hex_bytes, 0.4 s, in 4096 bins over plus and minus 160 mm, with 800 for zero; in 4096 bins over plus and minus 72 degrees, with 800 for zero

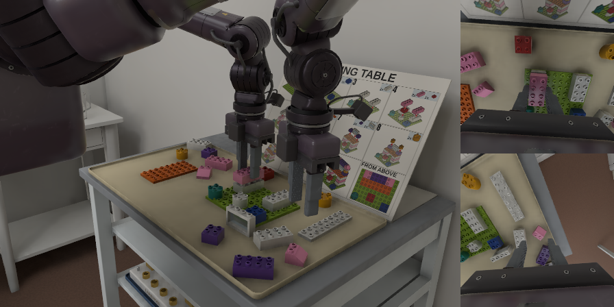R 118 312 613, 0 100 0, 34 0 -94, 42. L 42 365 865, 0 100 0, 62 0 -79, 31. Base. Camera 422, 0 35 94, 100 0 0

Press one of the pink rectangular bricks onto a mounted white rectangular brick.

8008008008008008009F47F5804845800800800FFF800800800
